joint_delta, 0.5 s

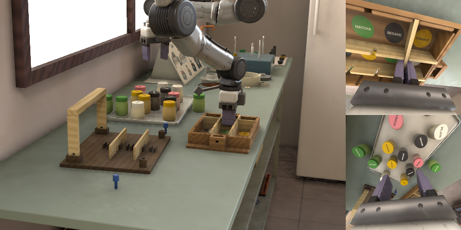R joints -16 4 -16 110 -1 -94 44, 280 -160 198, 0 0 -100, -47 -88 0, 59. L joints -7 -1 -96 63 -7 -64 -65, -54 -76 37, 0 0 -100, 28 -96 0, 5. Torso joints 672. Base. Camera -806 1523 539, 50 -83 -27, -85 -52 2

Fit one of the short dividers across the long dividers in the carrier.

L500500500500500500500517 B500500500
